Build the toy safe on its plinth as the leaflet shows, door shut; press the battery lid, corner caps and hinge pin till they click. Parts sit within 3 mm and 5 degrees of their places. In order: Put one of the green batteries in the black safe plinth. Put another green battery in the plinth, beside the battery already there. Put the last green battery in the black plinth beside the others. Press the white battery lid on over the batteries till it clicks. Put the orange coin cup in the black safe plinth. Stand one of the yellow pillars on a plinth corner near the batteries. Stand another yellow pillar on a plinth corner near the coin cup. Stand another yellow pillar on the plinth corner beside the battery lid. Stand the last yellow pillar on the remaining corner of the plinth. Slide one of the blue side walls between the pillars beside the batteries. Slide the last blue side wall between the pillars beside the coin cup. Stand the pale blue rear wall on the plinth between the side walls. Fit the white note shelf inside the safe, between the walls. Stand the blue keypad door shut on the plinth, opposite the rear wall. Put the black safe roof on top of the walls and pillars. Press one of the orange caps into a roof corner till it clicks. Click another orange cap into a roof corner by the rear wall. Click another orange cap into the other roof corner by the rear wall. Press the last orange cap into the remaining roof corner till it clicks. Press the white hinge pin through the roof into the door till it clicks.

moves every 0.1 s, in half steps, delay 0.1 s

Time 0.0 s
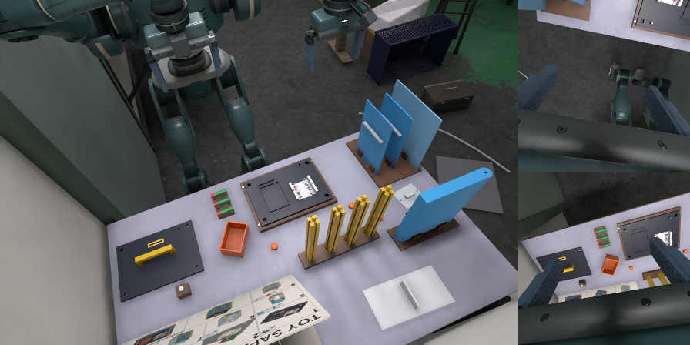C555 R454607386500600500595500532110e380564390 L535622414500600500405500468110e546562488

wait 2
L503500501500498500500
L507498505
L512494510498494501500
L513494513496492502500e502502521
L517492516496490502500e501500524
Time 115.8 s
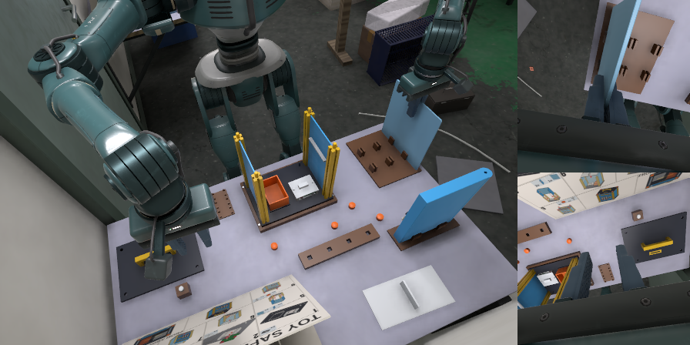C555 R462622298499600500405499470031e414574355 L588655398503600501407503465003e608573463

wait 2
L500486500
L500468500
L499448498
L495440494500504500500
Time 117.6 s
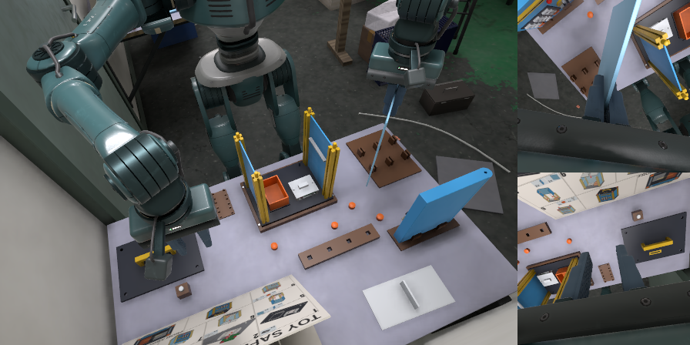C555 R462622298499600499405499470031e414574355 L551614359500600498413501549003e589555425

L416442449498548501500
L409442461498548501500
L403444477499546503500e440478461
L399446491499544503500e438474466
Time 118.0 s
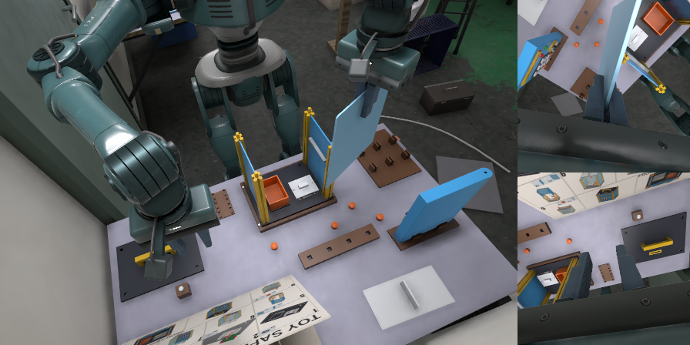C555 R462622298499600500405499470031e414574355 L533602350499600498435501576003e575551414

L400450501498542501500e441476472
L406456505500540500500e443480475
L426474504501530502500e454488481
L448494504501522502500
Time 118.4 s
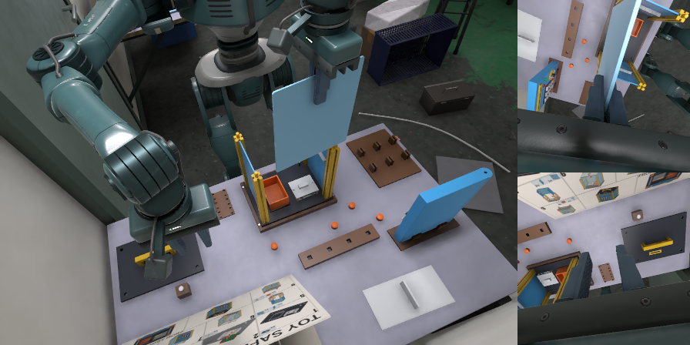C555 R462622298499600499405499470031e414574355 L513593350497600499459500591003e563547408

L470514502498512501500
L487524500498506501500
L496518502
hold
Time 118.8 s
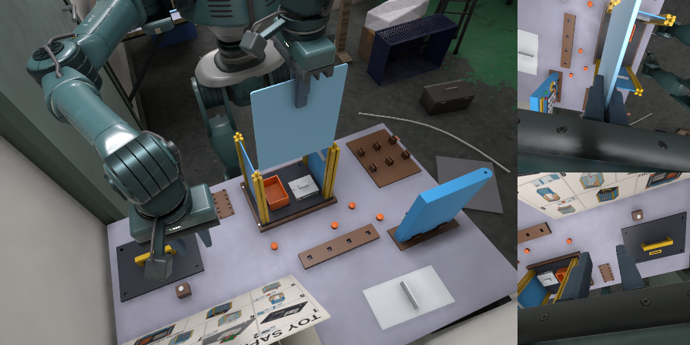C555 R462622298499600500405499470031e414574355 L509597351497600498464500593003e562549407

L500500500
hold
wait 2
L499504503
L499510503
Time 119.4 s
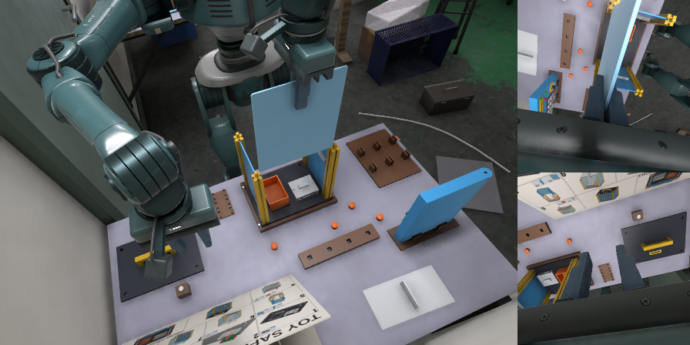C555 R462622298499600500405499470031e414574355 L509597351497600498464500593003e562549407

L501512502
L500510500
L501510502
L503510501
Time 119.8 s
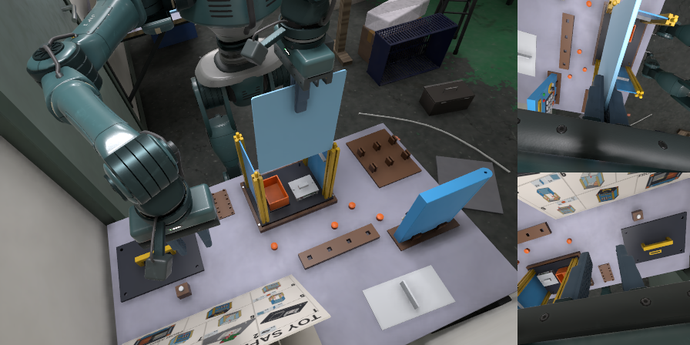C555 R462622298499600500405499470031e414574355 L509600351497600498464500593003e563550407

L503510501
L502510499
L500508500
hold
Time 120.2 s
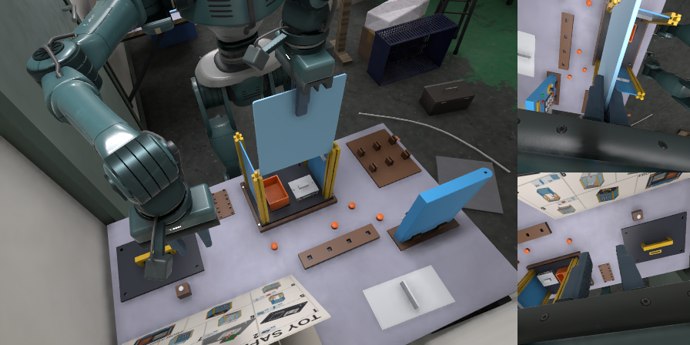C555 R462622298499600500405499470031e414574355 L509602351497600498464500593003e563551406

hold
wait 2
L496512497501500497500
L494528496503500496500
L491548496504500496500
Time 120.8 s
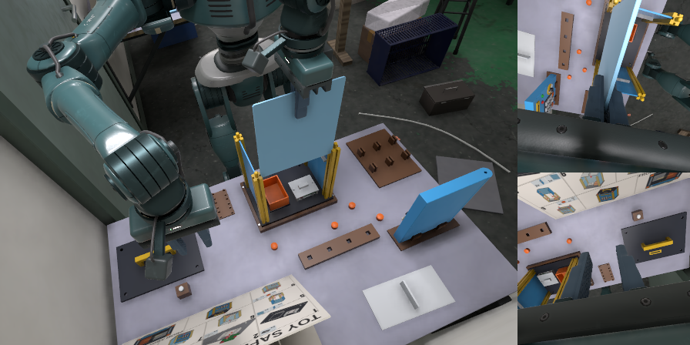C555 R462622298499600500405499470031e414574355 L509605351498600499464500593003e562552405

L493562495503500496500e489522488
L495582498e496530488
L498594501e504540489
L501602502e504546489
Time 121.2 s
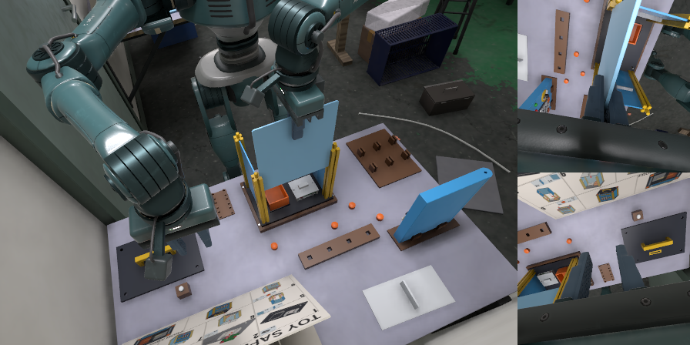C555 R462622298499600499405499470031e414574355 L508621350500600500464500593003e561559403

L502602499500500500500
L500600500
L498594501
L500578500
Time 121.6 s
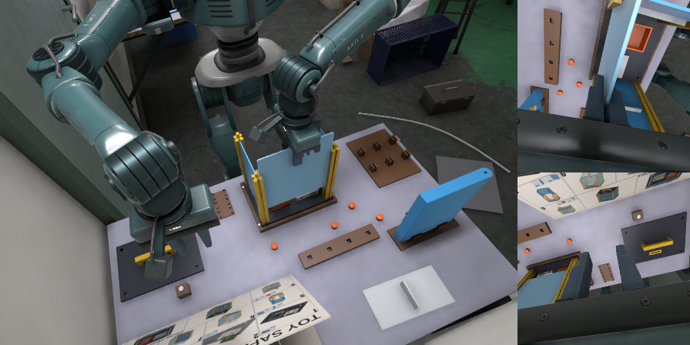C555 R462622298499600500405499470031e414574355 L508642350500600501464499593003e561570401

L500556500
L500534500
L500522500e494506496
L500510500
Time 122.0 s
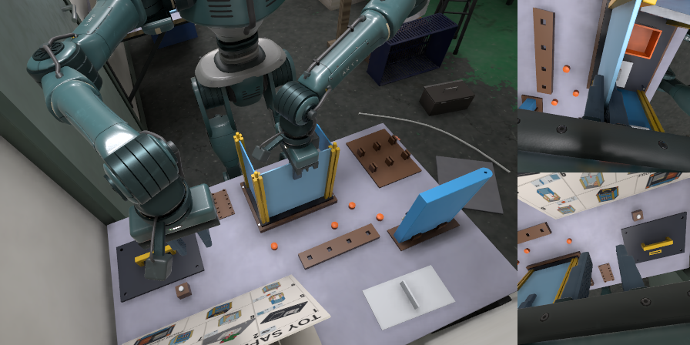C555 R462622298499600500405499470031e414574355 L508651350500600500465500593003e560575400

hold
hold
hold
L500502500500500500517
hold
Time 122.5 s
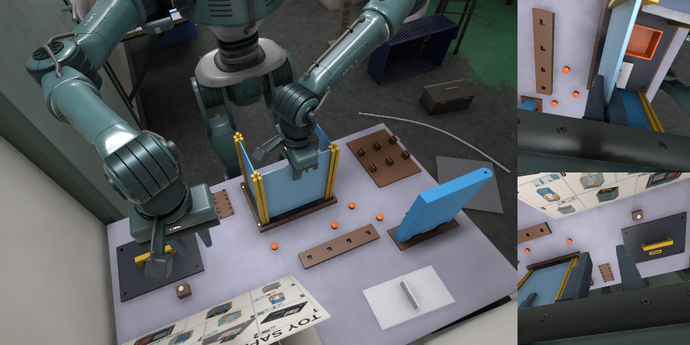C555 R462622298499600499405499470031e414574355 L508651350500600500465500593003e560575400

hold
hold
hold
hold
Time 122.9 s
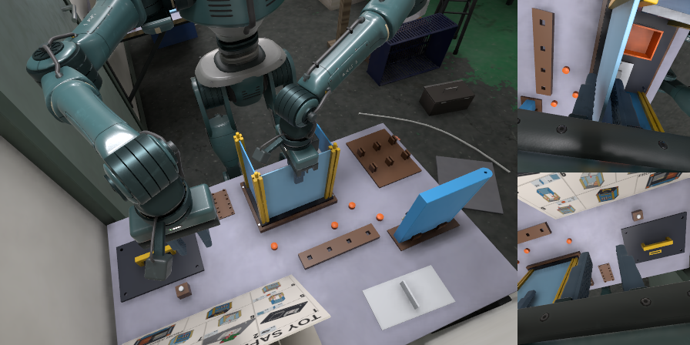C555 R462622298499600500405499470031e414574355 L508652350500600500465500594020e560575400

L500492500
L502478499
L502460499
L500442500
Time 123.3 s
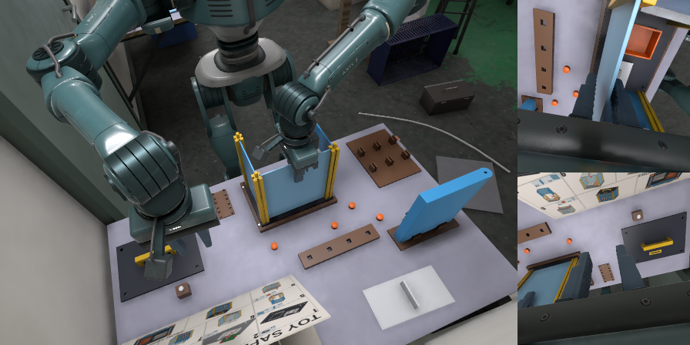C555 R462622298499600500405499470031e414574355 L508649350500600500464500593020e561573400

L498432501
L500428500
L503438496e497464504
L507454492
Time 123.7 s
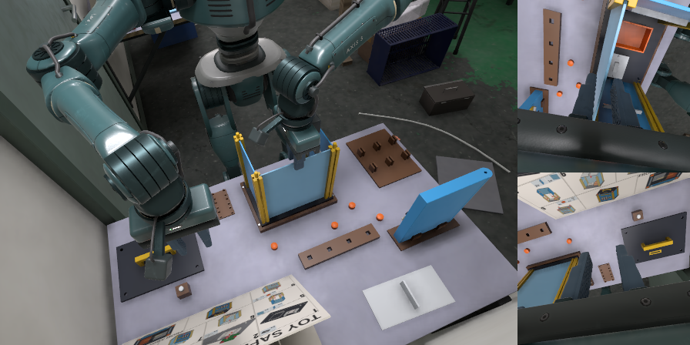C555 R462622298499600500405499470031e414574355 L508635350500600500464500593020e561565402

L518466478
L536472460
L549472442
L556472433
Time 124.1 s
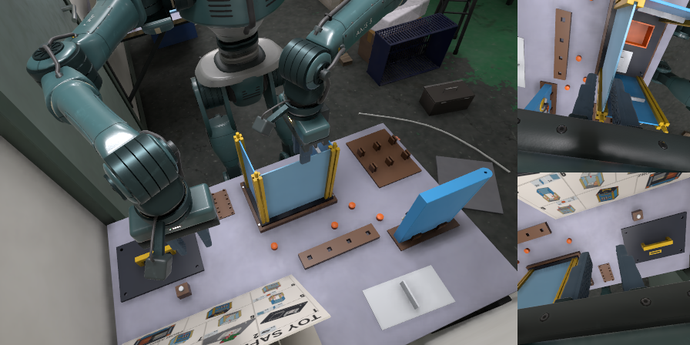C555 R462622298499600500405499470031e414574355 L513627344500600500464500593020e560564401

L551474441
L537482459499500498500
L520490477
hold
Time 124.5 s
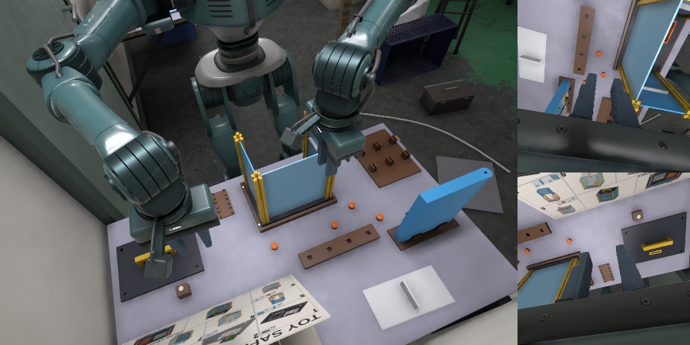C555 R462622298499600499405499470031e414574355 L522623333500600500465500594020e557565400

hold
L500500500
hold
R500504500 L500502500
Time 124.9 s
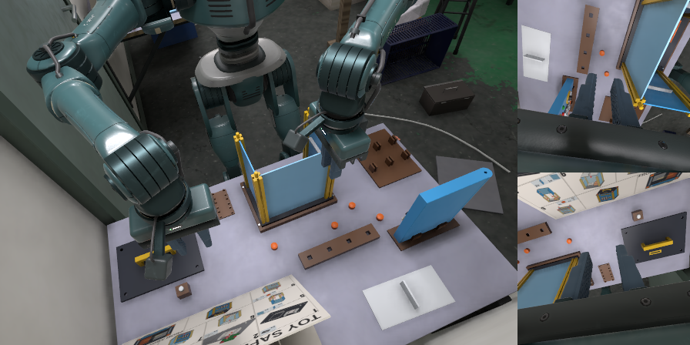C555 R462622298499600500405499470031e414574355 L523622333500600500464500593020e556565400

R500512500e502510499 L500512500e498506501
R500526500e502524499 L500528500e498520501
R500540500e502538499 L500540500e498536501
R500550500e500546500 L500548500e500546500
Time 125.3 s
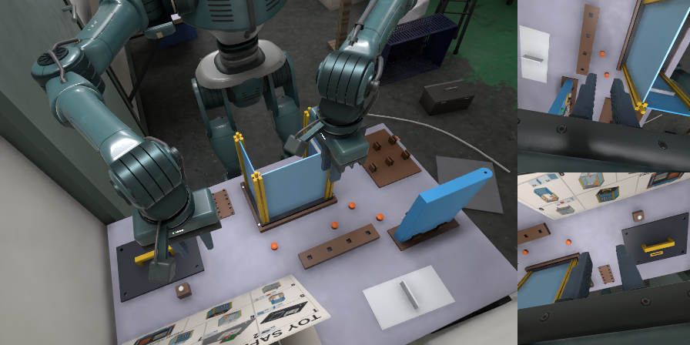C555 R462627298499600500405499470031e414578355 L523627333501600500464500593020e556569400

R500558500e500552500 L500558500e500554500
R500552500e500550500 L500554500e500552500
R500548500e500548500 L500548500e500548500
R500546500e500546500 L500546500e500546500
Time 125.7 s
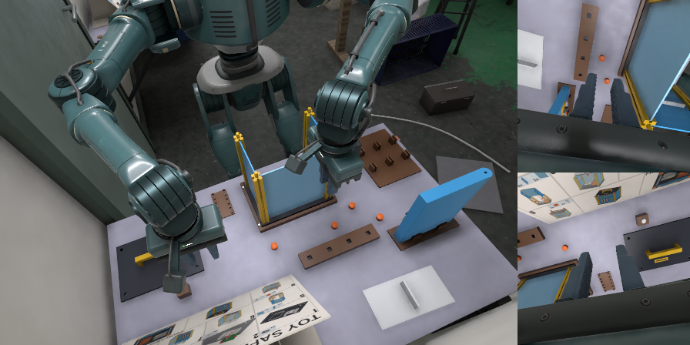C555 R462639298499600500405499470031e414589355 L523639333501600500464500593020e556580400

R500546500e500546500 L500544500e500546500
R500544500e502546499 L500544500e500546500
R500546500e502548499 L500548500e500548500
R500548500e502548499 L500548500e500548500
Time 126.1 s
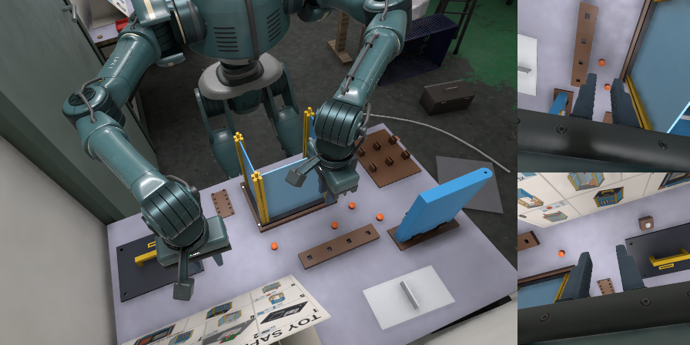C555 R462648298499600500405499470031e414599355 L523649333501600500464500593020e556590400

R500546500e502546499 L500546500e500546500
R500542500e500544500 L500540500e498544501
R500532500e502540499 L500532500e498540501
R500520500e502526499 L500520500
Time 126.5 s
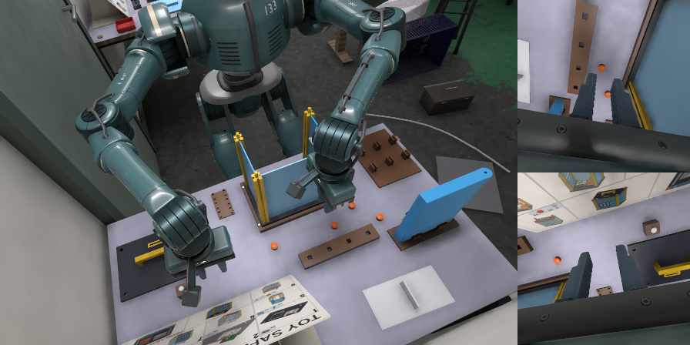C555 R462657298499600500405499470031e414608355 L523657333501600500464500593020e556599400

hold
hold
hold
hold
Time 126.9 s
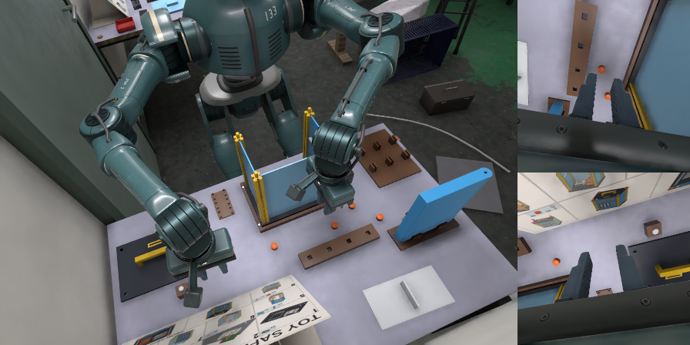C555 R462658298499600500405499470031e414610355 L523658333501600500464500593020e556600400

hold
B500501499
B502504493
B505510483
B508517473
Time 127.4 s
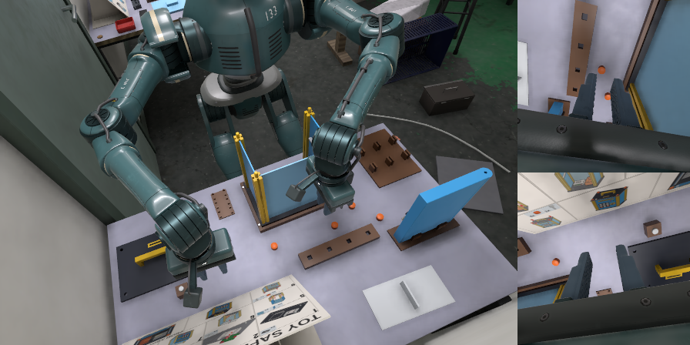C555 R461658298499600500404499471031e413610356 L522658332501600500466500594020e557600398

B510523464
B513528457
B515532451
B516534446
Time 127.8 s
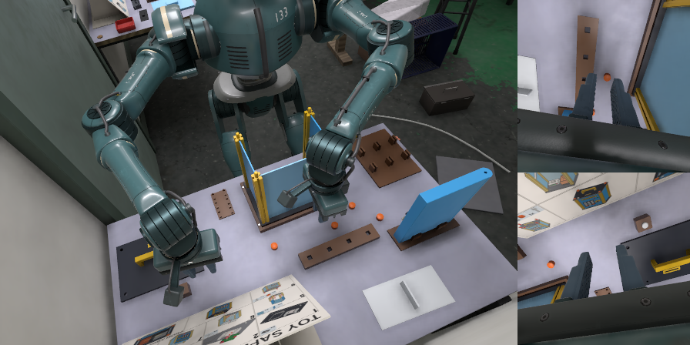C555 R454658299499600500402499482031e413610363 L519658327501600500476500597020e561600387

B517535444
B517535444
B516534446
B515531450
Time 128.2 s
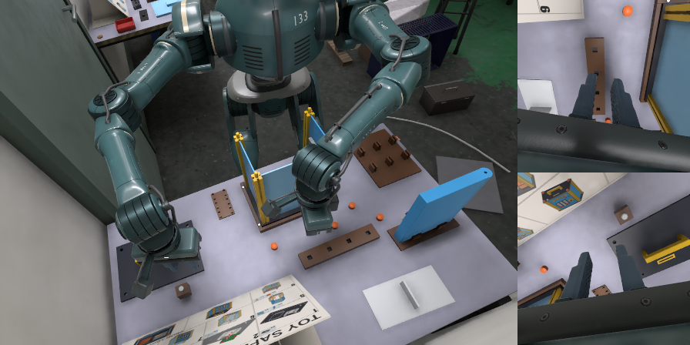C555 R444658302499600500400499498031e414610372 L512658319501600500492500600020e563600372

B513527456
B511523463
B508518471
B506512481
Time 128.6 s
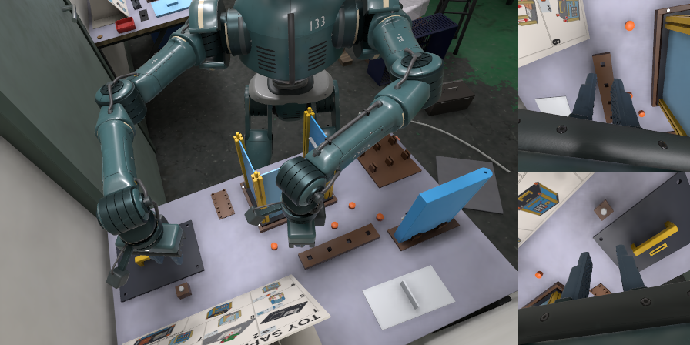C555 R436658306499600500401499510031e415610378 L506658314501600500505500600020e563600361

B503506491
hold
hold
L515504495500486500504
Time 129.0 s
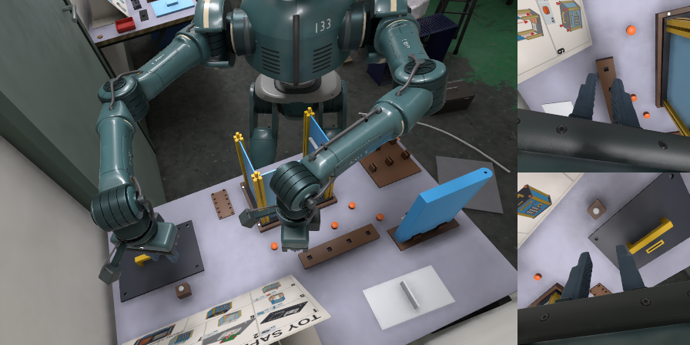C555 R435658307499600500401499513031e415610379 L505658313501600500507500600020e563600360

L532512488500470500500
L555520481500452500500
L571526477500438500500
L579528475500430500500e555508499
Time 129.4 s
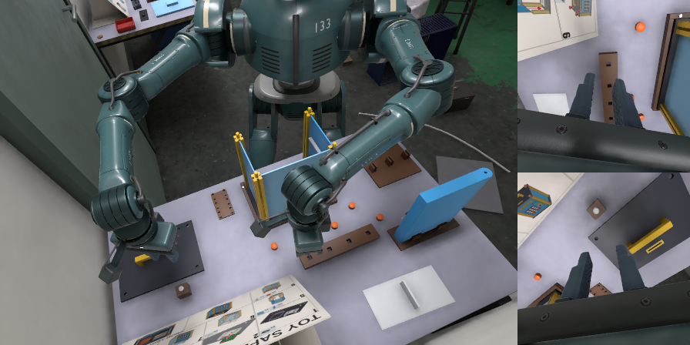C555 R435658307499600500401499513031e415610379 L513661310501600500481500598024e571601359

L579530475500430500500e553504502
L579528474500430500500e547504503
L579528474500428500500
L580528473500428500500
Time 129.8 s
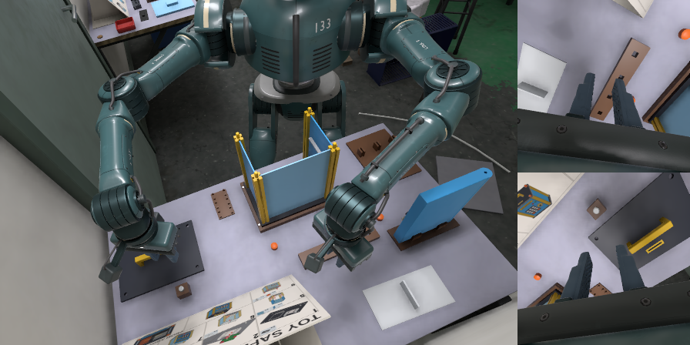C555 R435658307499600500401499513031e415610379 L530667305501600500435500576024e582603360

L580530473500428500500
L580528473500428500500
L579528475500430500500e529510503
L579528475500430500500
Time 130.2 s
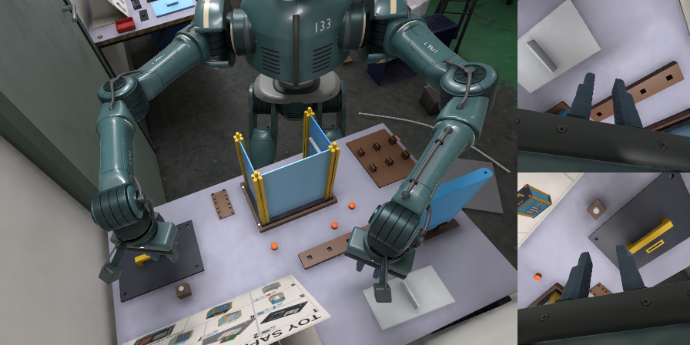C555 R435658307499600500401499513031e415610379 L547673299501600500406500533024e589606361

L579528474500430500500
L575530475500432500500
L567528477500438500500
L546528484499458498500
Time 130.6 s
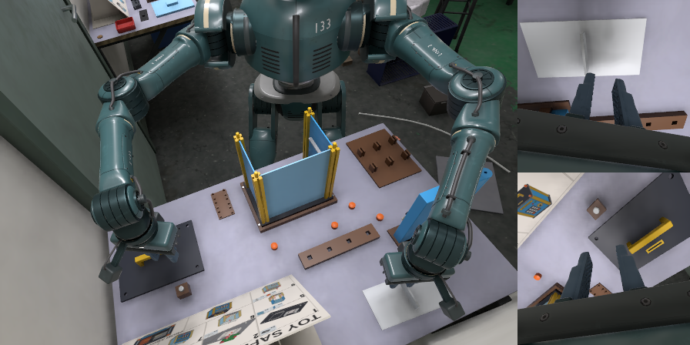C555 R435658307499600500401499513031e415610379 L563680294500600501401500484024e593610361

L523528493499480498500
L508518498
hold
L500500500500500500500
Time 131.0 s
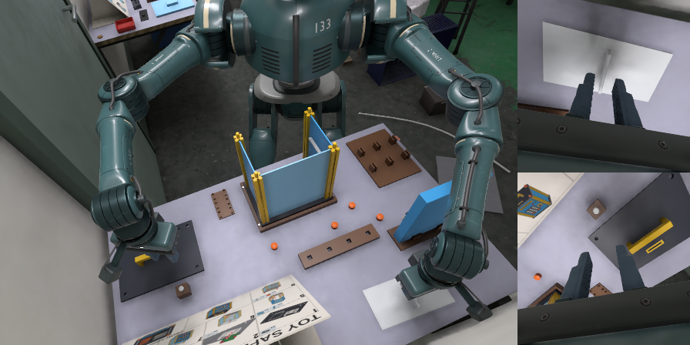C555 R435658307499600500401499513031e415610379 L568684293501600500405501470024e593613361

hold
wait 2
L499510498
L498520496499502503500
L497534499
